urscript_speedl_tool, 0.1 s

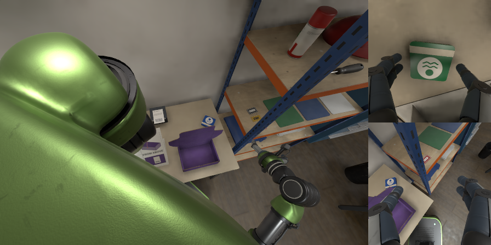R 368 613 185, 42 71 57, 81 -1 -59, 110, tips 0 -64 146, 12 63 147, -12 63 147. L -380 949 458, 0 100 5, 96 2 -27, 109, tips 0 64 145, 12 -63 146, -12 -62 146. Base. Head 41 62. Camera 983, 0 88 47, 100 0 0

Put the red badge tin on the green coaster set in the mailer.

speedl(in_tool([0.000, 0.000, 0.000, 0.00, 0.00, 0.00]), a=5) # right
rq_move(32) # right
set_thumb([0.000, 0.000, 0.000]) # right
set_index([0.000, 0.000, 0.000]) # right
set_middle([0.000, 0.000, 0.000]) # right
speedl(in_tool([0.006, 0.006, 0.025, -0.06, 0.00, 0.04]), a=5) # left
rq_move(33) # left
set_thumb([0.000, 0.000, 0.000]) # left
set_index([0.000, 0.000, 0.000]) # left
set_middle([0.000, 0.000, 0.000]) # left
set_base([0.000, 0.000, 0.00])
set_head([0.00, 0.00])
